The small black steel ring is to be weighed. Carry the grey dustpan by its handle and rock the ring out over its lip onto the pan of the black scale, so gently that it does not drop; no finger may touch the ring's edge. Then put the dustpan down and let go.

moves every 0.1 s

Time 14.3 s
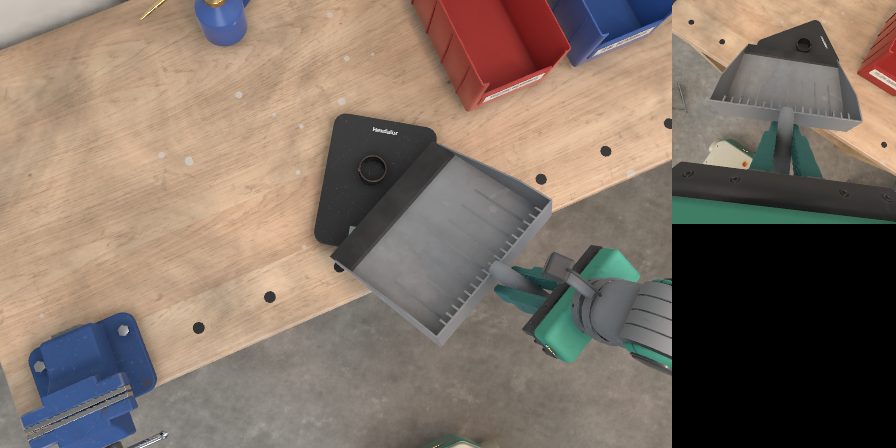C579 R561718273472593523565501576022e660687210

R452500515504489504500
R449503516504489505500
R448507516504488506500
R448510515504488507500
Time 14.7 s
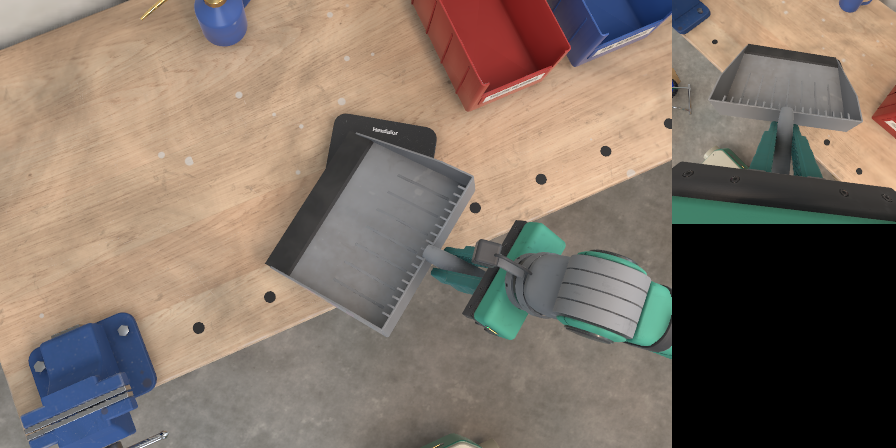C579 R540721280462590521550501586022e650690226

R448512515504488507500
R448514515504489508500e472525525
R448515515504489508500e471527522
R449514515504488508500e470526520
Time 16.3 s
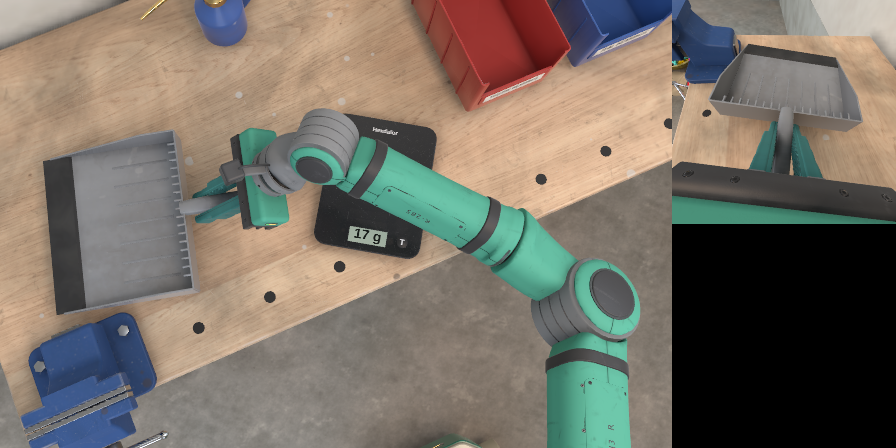C579 R453745303434574487481501598022e585708264

R467518510501493501500
R477518507501495501500
R488516505
R495513503500499501500
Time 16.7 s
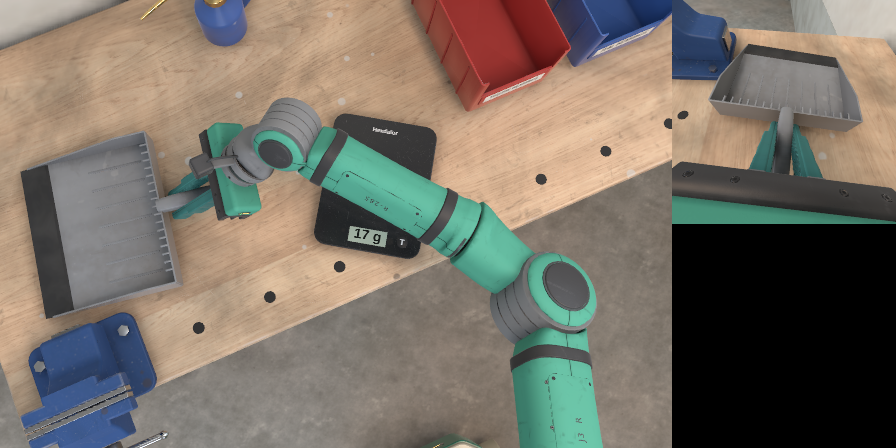C579 R444752306435574483475500597022e572709266

R499508501
R499504500
hold
R500500500499500502500
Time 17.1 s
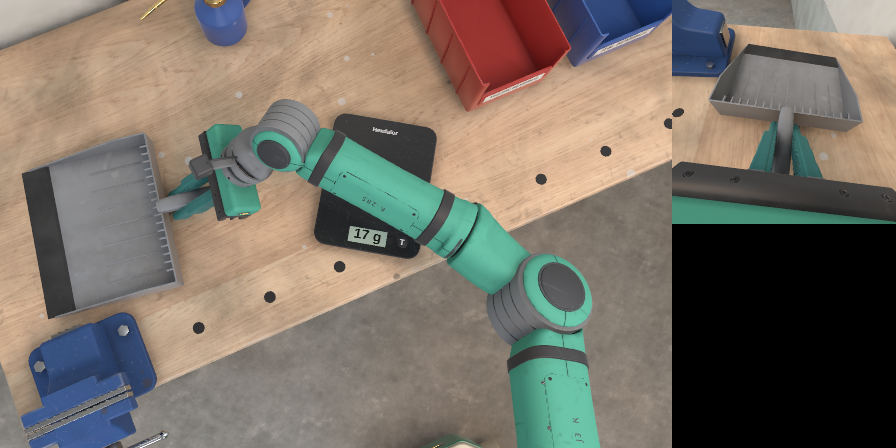C579 R443754306435574483475500597022e571710266

hold
hold
R500499500500500500534
hold
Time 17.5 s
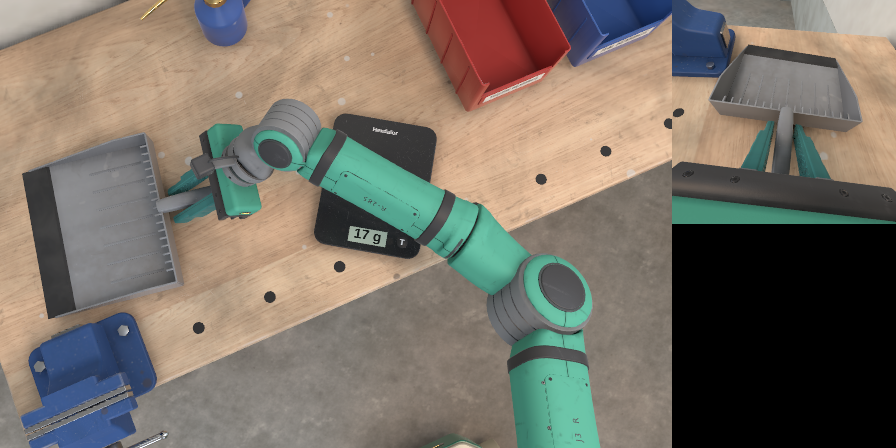C579 R444754306435574483475500597049e571710266

hold
hold
R501499500
R504496501
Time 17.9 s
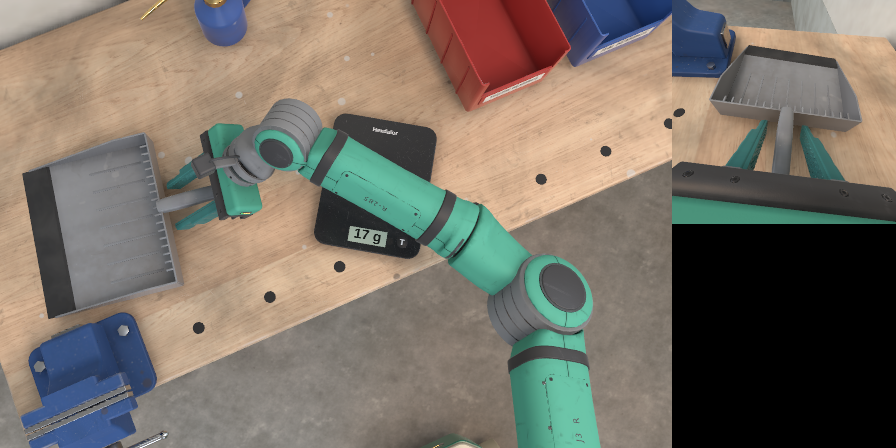C579 R444754306435574483475500597056e571710265

R508490502
R515480504
R521471505
R524463507
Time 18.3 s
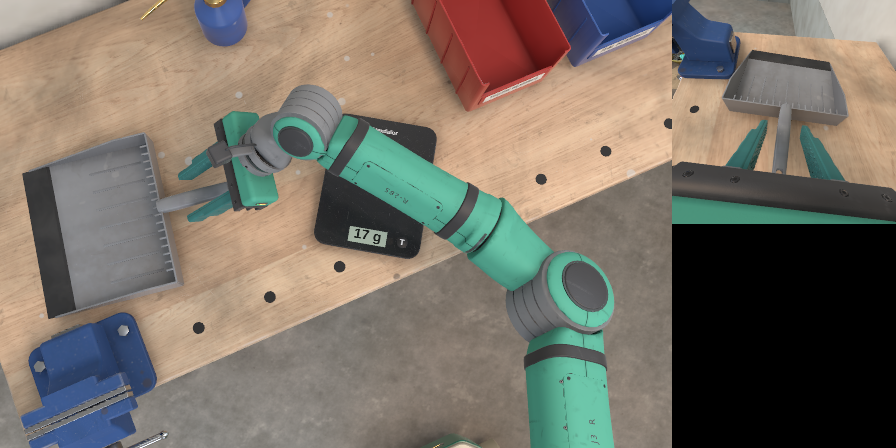C579 R451744308435574483475500597056e576707266

R522458505e514483504
R520456505
R517458504
R513468504
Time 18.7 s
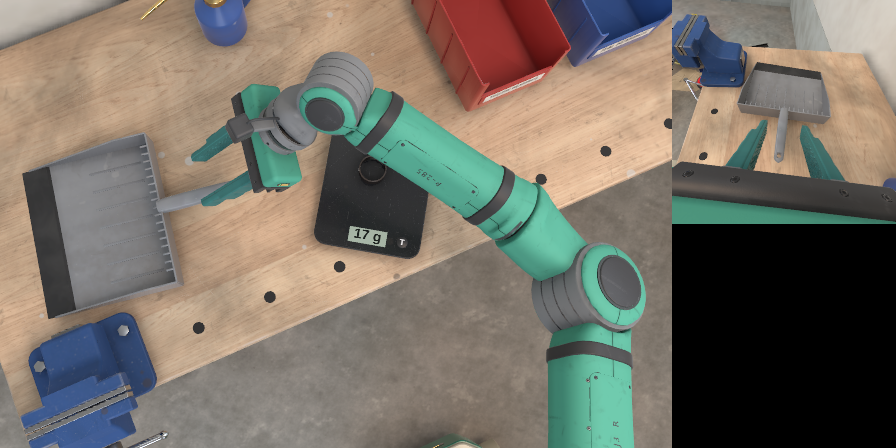C579 R459726310435574483475500597056e582699268

R508480502
R503490500
hold
hold
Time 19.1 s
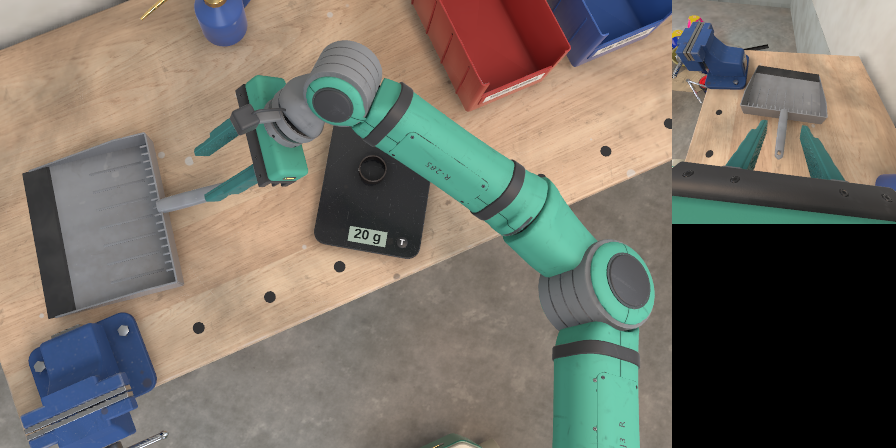C579 R461722311435574483475500597056e583695269

hold
hold
hold
hold
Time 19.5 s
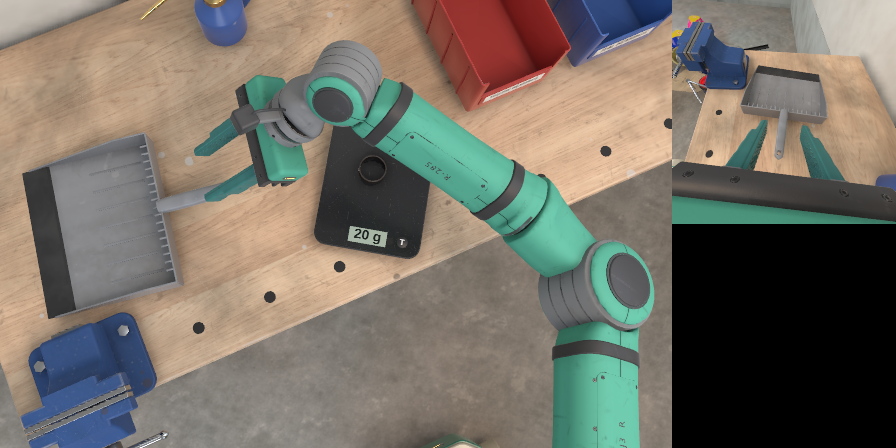C579 R461722311435574483475500597056e583696269

hold
